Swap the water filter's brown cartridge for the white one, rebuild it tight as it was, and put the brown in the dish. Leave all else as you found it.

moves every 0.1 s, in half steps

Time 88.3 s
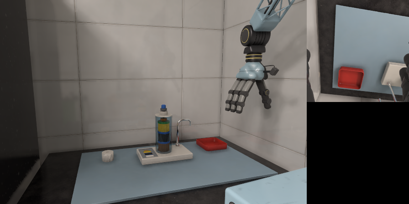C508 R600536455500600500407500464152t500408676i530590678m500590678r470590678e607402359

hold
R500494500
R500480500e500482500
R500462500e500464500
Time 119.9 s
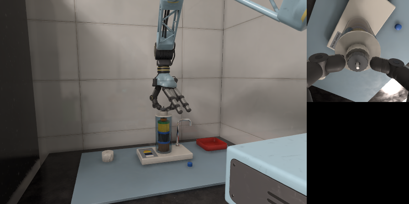C508 R512545490500600500562500422036t500469658i530625657m500528660r470625657e523426386

R500500500500588500500
R500502500500552500500
hold
hold
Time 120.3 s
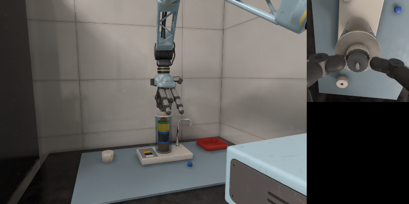C508 R512545490500600500534500406036t500469658i530625657m500528660r470625657e519428385

R500498500500500500500
hold
hold
R500500500500498500500
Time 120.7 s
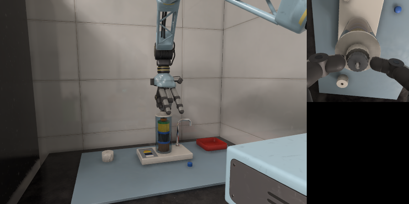C508 R512545490500600500534500406036t500469658i530625657m500528660r470625657e519428384

R500500500500496500500t500504500m500496500
R500500500500494500500t500505500m500495500
R500500500500490500500m500495500
R500500500500480500500t500504500m500499500
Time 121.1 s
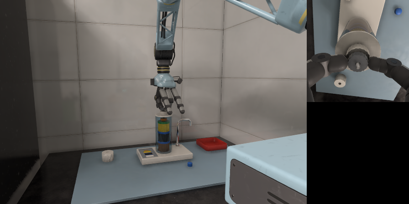C508 R511545490500600500539500408029t500473658i530625657m500525660r470625657e519428385

R500500500500464500500t500500499i500499501m500497498r500499501
R502500501500438500500t500503498i500494505m500491496r500494505
R502500501500416500500t500506496i500493506m500486493r500493506
R502498501500404500500i500493506r500493506
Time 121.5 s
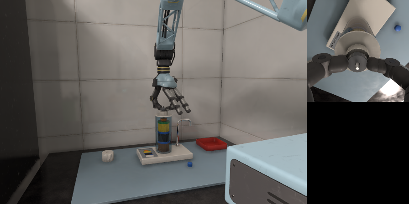C508 R512546490500600500576500435025t500474657i530619661m500522658r470619661e523426386

R500498500500400500500t500508497i500492506m500487495r500492506
R500498500500400500500i500492506r500492506
R500498500500400500500i500492506r500492506
R500498500500402500500t500508497i500492505m500487495r500492505
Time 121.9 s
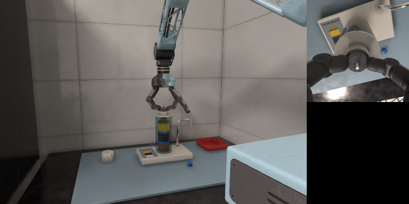C508 R512545490500600500600500491024t500474657i530612667m500522659r470612667e531423389

R500498500500402500500i500492505r500492505
R500498500500402500500
R500500500499400502500i500493504r500493504
R500500500499400502500
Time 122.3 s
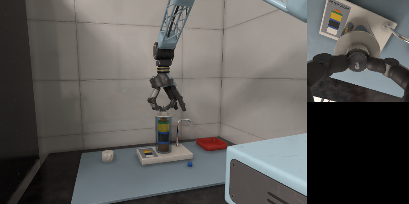C508 R512545490500600500577500564024t500475657i530602673m500522659r470602673e538421392

R500500500500400500500t500507497i500495502m500488495
R501500498500402500500t500506497i500497501m500489495r500497501
R501500498500402500500i500497501
R500500500498402499500i500496502r500497501
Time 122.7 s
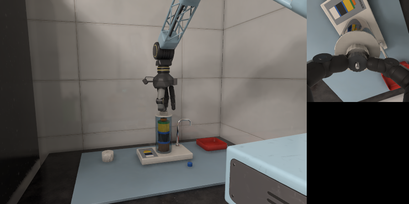C508 R512545490500600501519499598024t500475657i530598675m500522659r470598675e545419395

R500500500500400500500r500496501
R501500498500400500500
R501500498499400502500
R500500500498402499500
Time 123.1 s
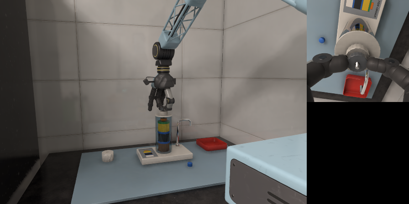C508 R511545490500600500451500587024t500474657i530595676m500522659r470594676e553419398

R502500501500402500500
R502500499500402500500
R502500499500400500500
R502500501500400500500
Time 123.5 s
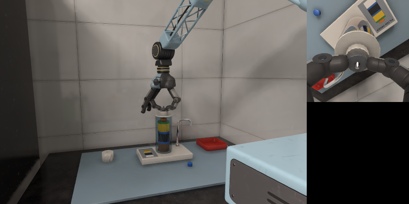C508 R511545490500600500407500536024t500474657i530595677m500522659r470594676e560420401

R502500501500400500500
R502500501500402500500
R502500501498402499500
R502500501498402499500
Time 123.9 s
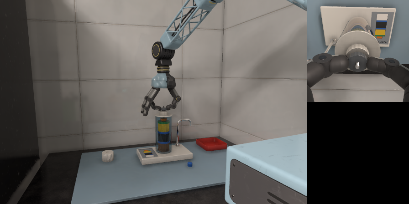C508 R511545490500600500405500468024t500474657i530595677m500522659r470594676e567422404

R502500501500400500500
R502500501500400500500
R501500502500400500500
R499500502499402502500
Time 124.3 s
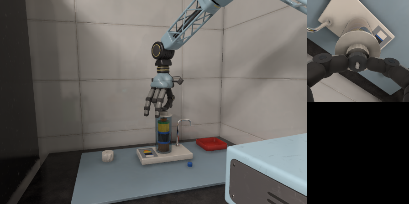C508 R511545490500600500448500415024t500475657i530595677m500522659r470594676e574424408

R501500502499402502500
R501500502500402500500
R499500502500400500500e536524520
R499500502500400500500
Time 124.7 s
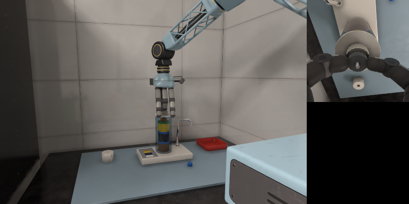C508 R512545490500600500514500401024t500475657i530595677m500522659r470594676e581428411

R499500502500400500500
R499500502500412500500
R499500502500448500500
hold
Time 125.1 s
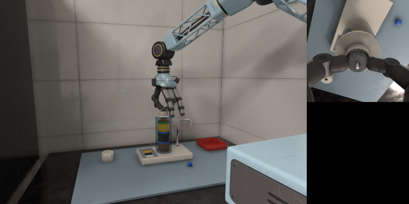C508 R512545490500600500560500420024t500475657i530595677m500522659r470594676e586432414

R499500502500498500500
R499500502
hold
R500500500500500500500
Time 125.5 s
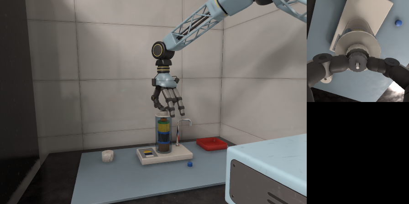C508 R512545490501600500560500420024t500475657i530595677m500522659r470594676e586432414

hold
hold
hold
hold
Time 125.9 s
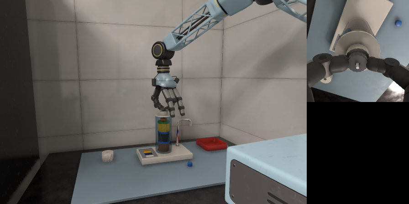C508 R512545490501600500560500420024t500475657i530595677m500522659r470594676e586432414

R500500500500500500500
hold
hold
hold
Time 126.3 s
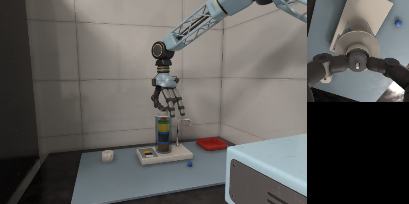C508 R512545490501600500560500420024t500475657i530595677m500522659r470594676e586432414

R500500500500502500500t500504498m500492497
R499500502499506502500t500501500m500498500
R499500502499508502500t500499500m500501500
R499500502500510500500
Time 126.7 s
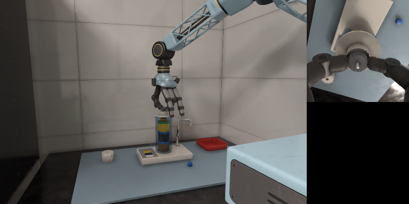C508 R512545490500600500558500418026t500474657i530595677m500524660r470594676e586432414

R500500500500520500500t500499500
R500500500500536500500t500498500m500500499
R500500500500562500500t500495500i500502499m500504500r500502499
R498500499500584500500t500495500
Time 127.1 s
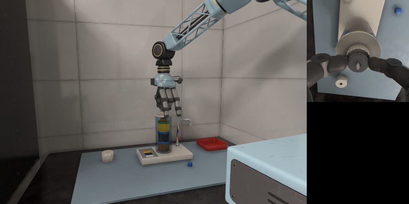C508 R512545490500600500536500407030t500472657i530595676m500525660r470595676e584430413

R498500499500596500500m500504500
R501500498500598500500t500499500i500503499m500502500r500503499
R502500501500600500500i500515492m500501500r500515492
R500500500500600500500i500517490r500520489
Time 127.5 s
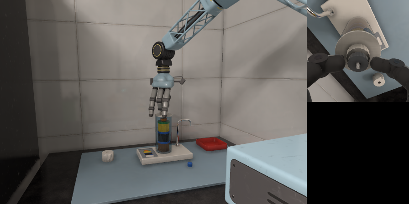C508 R512546490500600500461500408037t500469657i530604672m500529660r470604671e577426409

R500500500500600500500t500500501i500520486m500499500
R500498500500598500500r500513491
R501498498500598500500i500511491r500510492
R500500500498598499500
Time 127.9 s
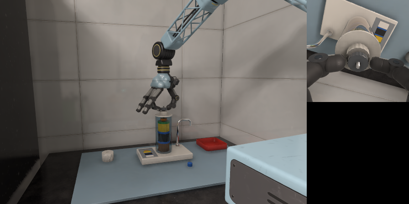C508 R512545490500600500411500454036t500469658i530621660m500528660r470621660e570423406

R500500500498600499500i500504497r500505496
R500500500500600500500i500502498
R501500498500598500500i500501499r500501499
R501500498500598500500
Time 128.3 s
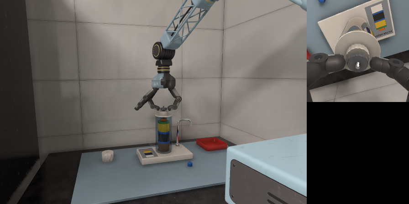C508 R512545490499600500402499522036t500469658i530624657m500528660r470624658e563421403

R500500500501598498500
R500500500501598498500r500503498
R498498499500598500500
R500498500500600500500r500502498
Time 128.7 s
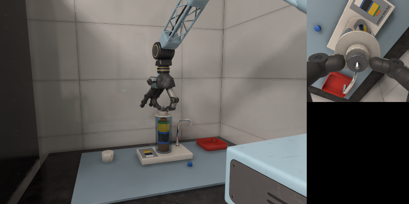C508 R511545490500600500432500573036t500469658i530624657m500528660r470624658e556420399

R502500501500600500500
R501500498500598500500
R501500498500598500500
R500500500500598500500
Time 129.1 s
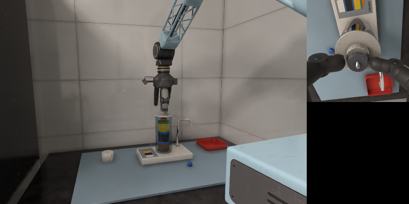C508 R512545490500600500495500600036t500469658i530624657m500528660r470625657e549419396

R500500500501598498500
R500500500501598498500
R501500498500598500500
R500500500500598500500
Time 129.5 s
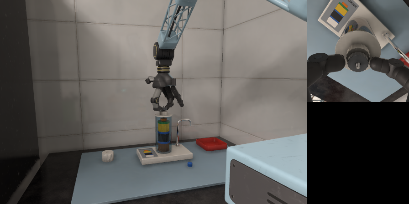C508 R512545490500600500567500575036t500469658i530624657m500528660r470625657e541420393

R500500500500600500500
R498500499500600500500
R500500500501598498500
R502500501501598498500
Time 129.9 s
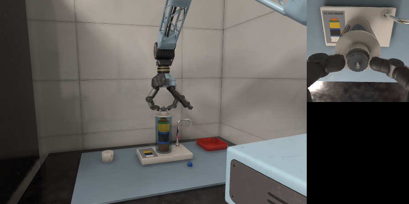C508 R512545490500600500599500515036t500469658i530624657m500528660r470625657e534422390

R500500500500598500500
R501500498500598500500
R500500500500598500500
R500502500501600498500
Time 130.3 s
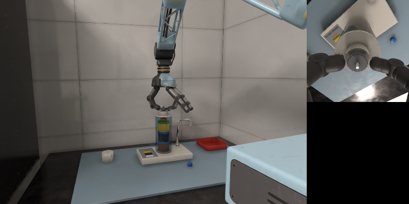C508 R511545490500600500585500448036t500469658i530624657m500528660r470625657e527425387

R498502499501600498500
R500500500500598500500
R502500501500586500500
R502500501500552500500
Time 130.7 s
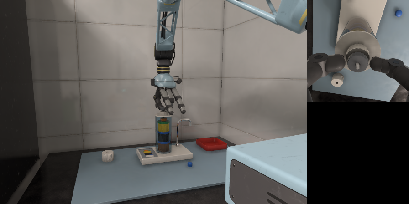C508 R512546490500600500537500407036t500469658i530624657m500528660r470625657e520428385

hold
R500498500500502500500
hold
Rt500501500
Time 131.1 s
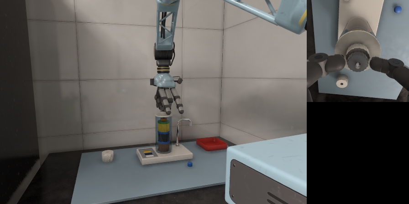C508 R511545490500600500534500406036t500469658i530624657m500528660r470625657e519429384

R500500500500498500500t500505500m500496500
R500500500500496500500m500495500
R500500500500494500500t500505500
R500500500500494500500m500500501
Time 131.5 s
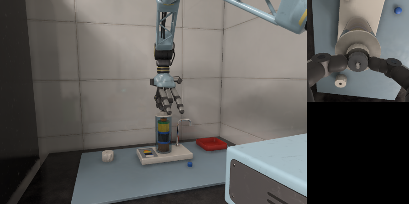C508 R511545490500600500537500407029t500473658i530624657m500525660r470625657e519429384

R502500501500484500500t500500499i500499501m500496499r500499501
R502500501500470500500t500503497i500496504m500491496r500494505
R501500498500446500500t500506496i500493506m500485493r500493506
R500498500500422500500t500507497i500492506r500493506
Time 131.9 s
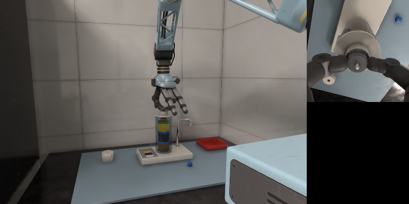C508 R511546490500600500561500421025t500474657i530620661m500522659r470619662e521427385

R500498500500406500500t500508497i500492506m500486494r500492506
R499498502500400500500i500492506r500492506
R500498500500400500500t500508497i500492505r500492506
R500498500500402500500i500492505r500492505
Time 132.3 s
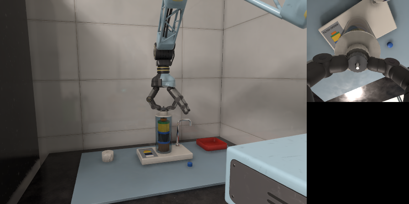C508 R512546490501600500595500469024t500475657i530611667m500522659r470612667e528424388

R500498500500402500500i500492505r500492505
R500498500500400500500i500492505
R500498500499400502500i500492505r500494503
R500498500499400502500i500492504
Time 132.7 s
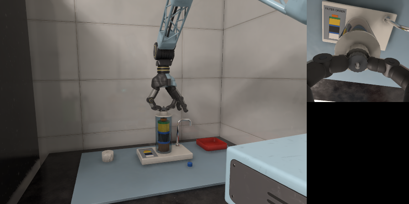C508 R512546490500600500589500545024t500475657i530601674m500522659r470602673e536421390

R500498500500402500500r500495502
R500498500500402500500i500496502r500495502
R500498500500402500500
R500498500500400500500i500498501r500496502
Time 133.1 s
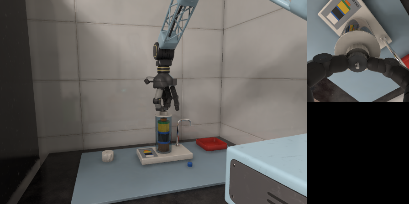C508 R512546490500600501548500588024t500475657i530596676m500522659r470597675e543420393

R500498500500400500500
R500498500498400499500
R500498500498402499500
R501498498500402500500
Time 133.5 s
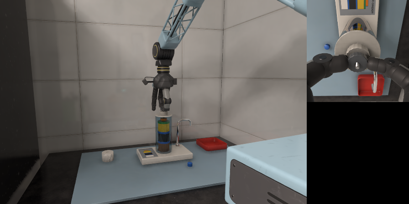C508 R512545490500600500472500596024t500475657i530595676m500522660r470595676e550420397

R501498498499402502500
R501498498500400500500
R500498500500400500500
R501498498500400500500
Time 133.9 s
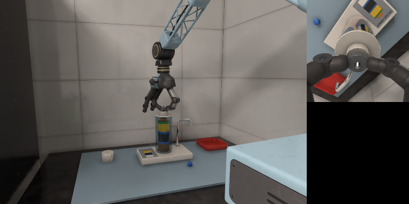C508 R512545490500600500417500556024t500475657i530595676m500522660r470595676e557420400

R502498499500402500500
R502498499500402500500
R501498498500402500500
R502498501498400499500
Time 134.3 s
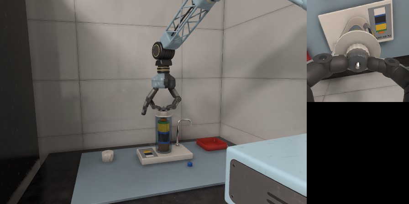C508 R512545490500600500400500490024t500475657i530595676m500522660r470595676e565421403

R502498501500400500500
R502498501500400500500
R502498499500402500500
R502498501500402500500
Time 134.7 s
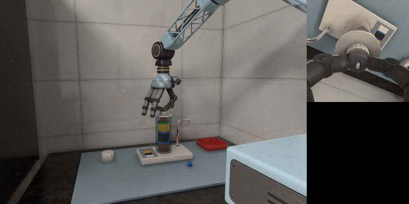C508 R511545490500600500430500429024t500475657i530595676m500522660r470595676e571423406

R502498501500402500500
R502498501500400500500
R502498501500400500500
R502498501500400500500
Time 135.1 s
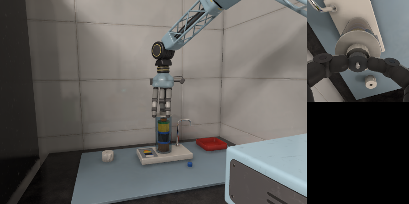C508 R512545490500600500483500401024t500475657i530595676m500522660r470595676e578426410

R502498501500402500500
R502498501500402500500
R502498501499406502500e539524519
R502496501499436502500
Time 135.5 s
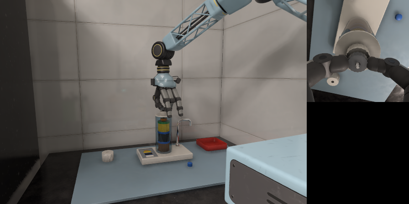C508 R512545490500600500549500413024t500475657i530595676m500522660r470595676e585430413

R502492501500472500500
R502488501
R502484501
Rt500509496m500484492
